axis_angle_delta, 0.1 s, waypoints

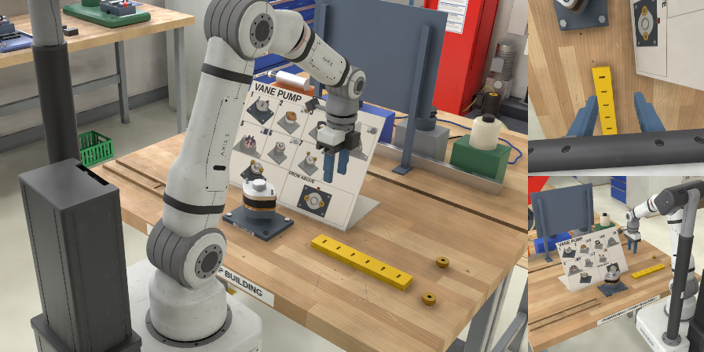R 518 34 1035, 0 1 -100, 100 10 0, 46. Base. Camera -474 -720 1675, 63 62 -47, 72 -70 3

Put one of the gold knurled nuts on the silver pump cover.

position: 0.9 -3.0 -1.2; rotation: -0.70 -0.16 0.70 0.8
base: 0.0 0.0 0.0
